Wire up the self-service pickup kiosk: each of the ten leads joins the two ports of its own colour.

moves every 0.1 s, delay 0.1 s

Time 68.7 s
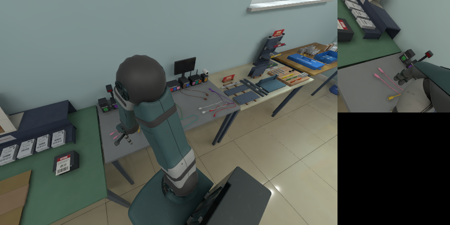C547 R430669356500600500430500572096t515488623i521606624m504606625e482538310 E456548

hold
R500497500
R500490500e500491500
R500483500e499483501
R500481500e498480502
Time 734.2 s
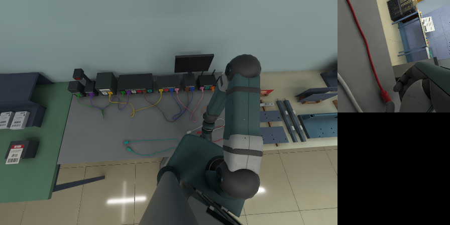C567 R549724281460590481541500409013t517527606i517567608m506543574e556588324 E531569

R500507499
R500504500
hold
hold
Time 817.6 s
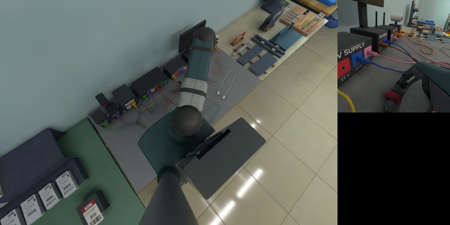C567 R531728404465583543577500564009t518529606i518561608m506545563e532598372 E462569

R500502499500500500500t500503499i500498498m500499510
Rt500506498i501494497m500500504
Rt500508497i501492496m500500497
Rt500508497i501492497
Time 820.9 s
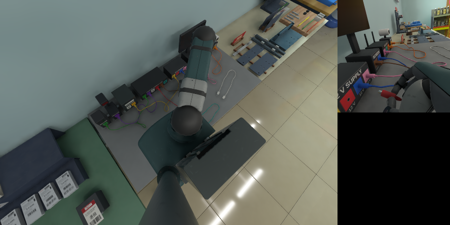C567 R530716406460566564585500552002t518534606i519557607m507545563e531597372 E462569

R498499503499499500500
R496500505498498500500
R493501508496497499500
R491501509495496499500
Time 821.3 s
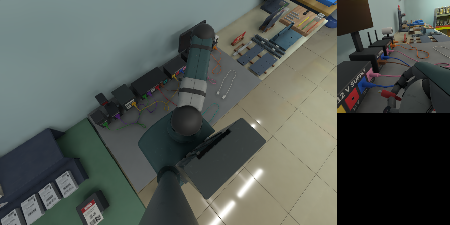C567 R528716408459568561584502554002t518534606i519557607m507545563e530595372 E462569

R492500509495496498500
R495499505
R497499503498499500500
R495501505497498499500
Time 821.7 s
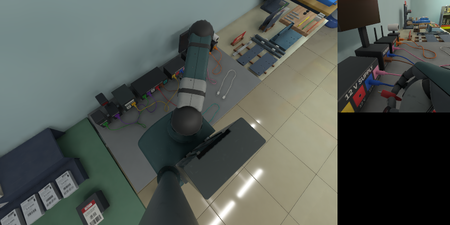C567 R525716411458572555581503558002t519534606i519557607m507545563e527592371 E462569

R492503510495496498500
R491505511495495498500
R491506510495496499500
R493506507496497499500
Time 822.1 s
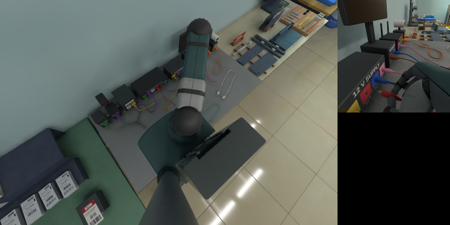C567 R522718414456576549578505562002t519534606i519557607m507545563e525590371 E462569

R495505506497497499500
R497503503
R498501501499499500500
hold
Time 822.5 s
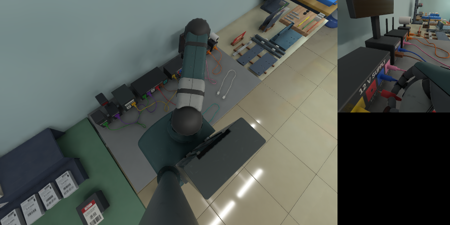C567 R520719416456578544577507564002t519534606i519557607m507545563e523590372 E462569

R500500500
R500500501
hold
R499500502500499500500
R499501502500499499500
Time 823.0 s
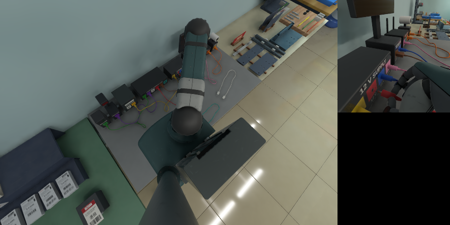C567 R520720416456578544576507564002t519534606i519557607m507545563e523590372 E462569

R498501503
R498500502500499499500
R498500502t500504499i501494498
R498500502500499499500
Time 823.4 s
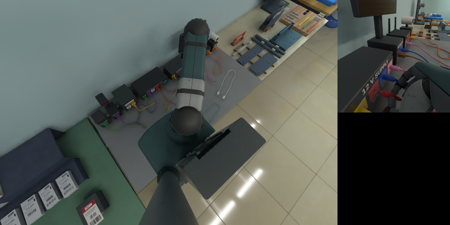C567 R519720417456579543575506565002t519534606i519557607m507545563e522591372 E462569

R498501503
R498500503
R498500502500499500500
R498499503
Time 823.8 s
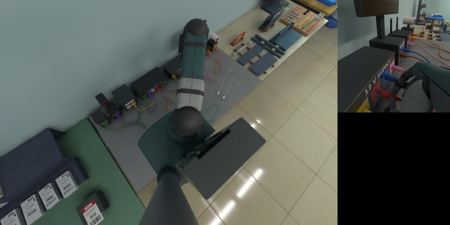C567 R519720418456579543575506566002t518534606i519556608m507545563e522591372 E462569

R498500503
R498499502
hold
R499500501t500506497i500494497
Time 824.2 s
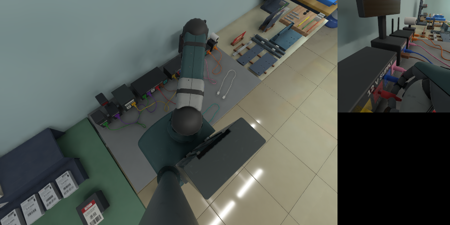C567 R518720419455579543574506567002t518534606i519556608m507545563e521591372 E462569

R500502502t501507497i501493496
R499502502t501508497i501492496
R499500502t502509496i502491495
R498499502500499500500t502510495i502490494
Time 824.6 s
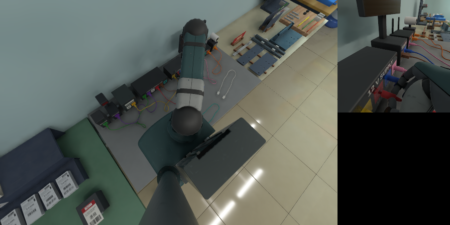C567 R518720420455579543574506567001t517534606i519556608m507545563e521591372 E462569

R497500503t502511495i502489494
hold
Rt501510495i499488492
hold
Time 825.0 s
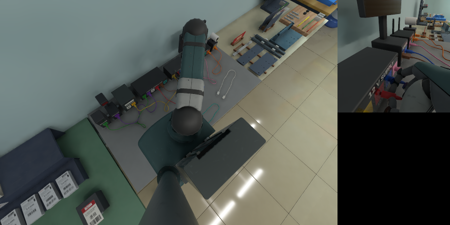C567 R518720420455579543574506567001t517535606i524557610m507545563e521591372 E462569

R498501499
hold
hold
Rt502513494i503487491
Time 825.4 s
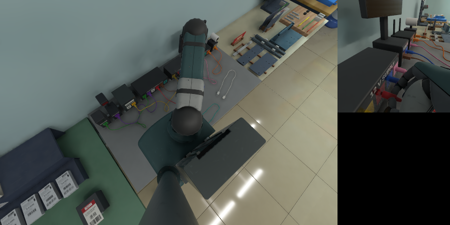C567 R518720420456579543574505567001t518534606i519556609m507545563e521591372 E462569

R498501501t503517491i504483488
R497502502t502518490i504483487
R497502503
R496502504499499500500
R494502506
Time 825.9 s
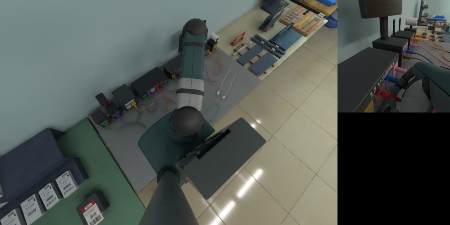C567 R518720421455579543574505567001t517534606i519555609m507545563e521591373 E462569

R493502507
R492502508
R491502510500498500500
hold
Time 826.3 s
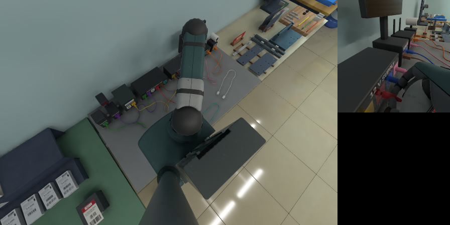C567 R517720421455579542574506567001t517534606i519555609m507545563e521591373 E462569

R491503509
hold
R492503507
hold
R493503506
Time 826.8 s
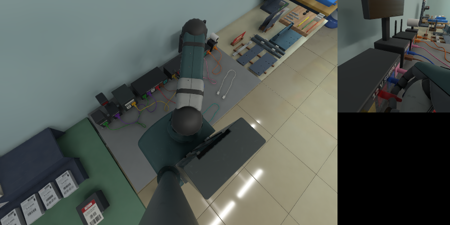C567 R517719422455579543573504568001t517534606i519555609m507545563e520591373 E462569

R496503502499500501500
R500503497499501501500t502514492i503487491
Rt501505498i501495498
R498503499t500499500i500501500
Rt499496501i499504500
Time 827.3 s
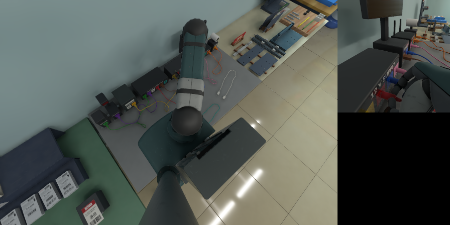C567 R518720421456579543574504568001t518534607i519555609m507545563e522591372 E462569

R497502500t499496500i499505499
R499499499
R501497497499501501500t500498499i499506501
R503494496i499506502
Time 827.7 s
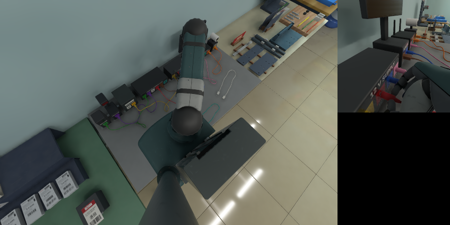C567 R518719420456579543573505568005t517530607i519556607m507545563e521591372 E462569

R504491495499502501500t500502500
R507487493t500502500i499503501m500500501
R509485490500502500500i500501500m500499505
R509484490500502500500i500500499m500498507
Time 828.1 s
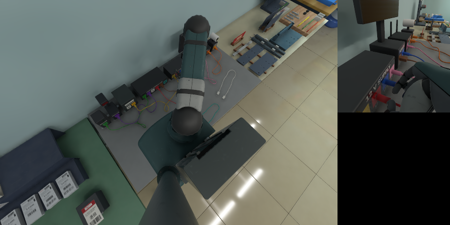C567 R520716418456579543575506566008t517531607i518562609m507545563e522587371 E462569

R508486490500502500500m500499507
R508487492500502500500t501501500m500500506
R507490493500502500500
R504494496
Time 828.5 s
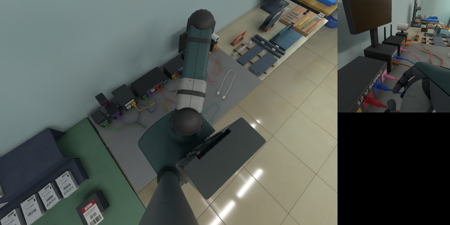C567 R523710414458579544577506563006t517531606i518562608m507543571e525581368 E462569

Rm500500501
hold
hold
Rt500499501i500501502
Rt500493508i498509511
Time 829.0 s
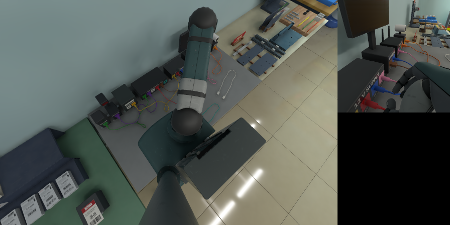C567 R524708413458579545578506563006t518532606i518562608m507543574e525579367 E462569

Rt501479517i497526517
Rt501465516i498535513
Rt499468509i500529504
Rt497477500
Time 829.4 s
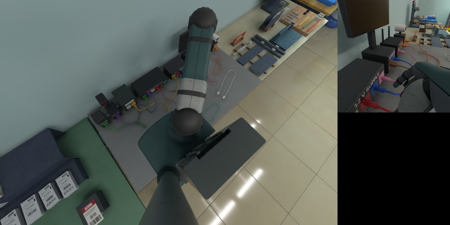C567 R524708413458579545578506563050t519505625i515595626m507543574e525579367 E462569

Rt497489498i501506498
Ri500503499
hold
hold
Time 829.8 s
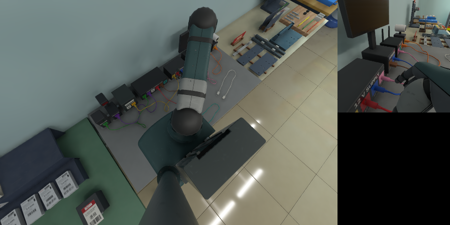C567 R524708413458579545578506563070t515488623i515603625m507543574e525579367 E462569

R501499499499500500500t500511501i500488501
R502498499498501501500i500488501
R502496498497501501500t500514500i500487500
R503496498496501501500t500512500i500488500
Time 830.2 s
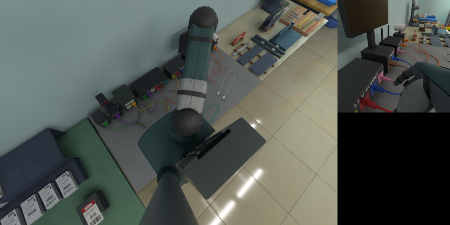C567 R525708413458579544578508562055t516498624i515593625m507543574e525578367 E462569

R503496498496501501500t500513500i500487500
R503496498496501501500t500514500i500487500
R502497498t500512500i500488500
Rt500510500i500488500
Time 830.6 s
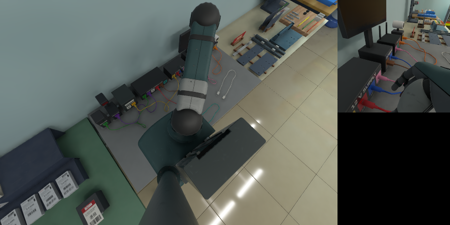C567 R526706412457581540579512560031t515515624i515577625m507543574e526575365 E462569

R502498499498501501500t500509500i500489500
R503496498496501501500t500509500i500495500
R503495498495501501500t500499500
R503496498496501501500t500507498i501490497m500500499
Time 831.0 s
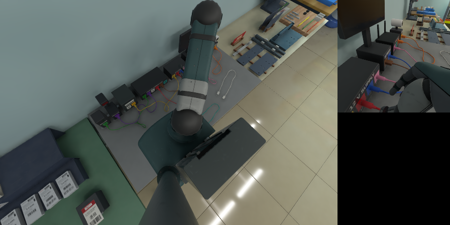C567 R527705411457582537579515559015t515525624i515566625m507543574e526572364 E462569

R503497499497501501500t500504500i500498500m500500501
R502498498497500500500t501509498i501493498m499500500
R501498499498500500500t501517495i502485495m500500497
Rt500502500i500499500m500501500
